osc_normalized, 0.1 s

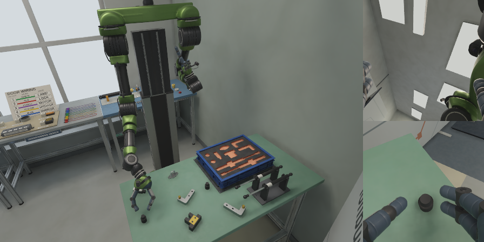R 645 -280 79, 70 -25 -67, -33 -94 0, 42, tips 0 -30 146, 12 29 147, -12 29 147. L 183 126 673, 38 -38 85, -92 -9 37, 126, tips 0 75 145, 12 -74 147, -12 -74 147. Base. Camera 1306 -244 930, -82 25 -51, 33 94 -7

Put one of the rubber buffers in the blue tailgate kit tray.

[-0.001, -0.004, -0.002, 0.002, -0.006, -0.009, 0.33, 0.000, 0.000, 0.000, 0.000, 0.000, 0.000, 0.000, 0.000, 0.000, 0.000, 0.000, 0.000, 0.000, 0.000, 0.000, -1.00, 0.000, 0.000, 0.000, 0.000, 0.000, 0.000, 0.000, 0.000, 0.000, 0.000, 0.000, 0.000]
